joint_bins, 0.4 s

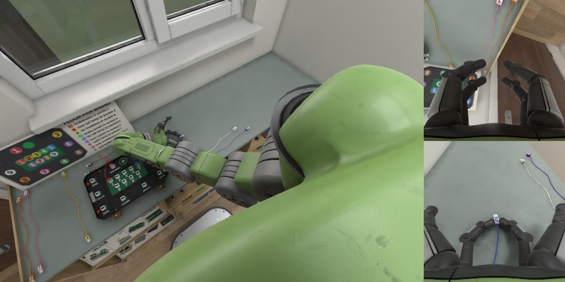R joints -28 22 35 18 0 -136 -99, 521 -176 28, -4 -86 -50, -100 5 0, 126, tips 18 -98 131, 18 103 128, -18 16 147, -18 -6 143. L joints 50 -28 72 76 55 -116 -80, 426 496 146, 48 13 -87, -27 96 -1, 30, tips 18 23 147, 18 -23 146, -18 -23 147, -18 23 147. Torso joints 640. Base. Camera 85 -38 729, 39 -29 -87, -60 -80 0

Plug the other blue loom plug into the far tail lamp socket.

124 104 172 136 149 99 145 255 128 128 128 128 128 128 128 128 128 128 128 128 128 128 128 128 128 128 128 60 128 128 128 128 128 128 128 128 128 128 128 128 128 128 128 128
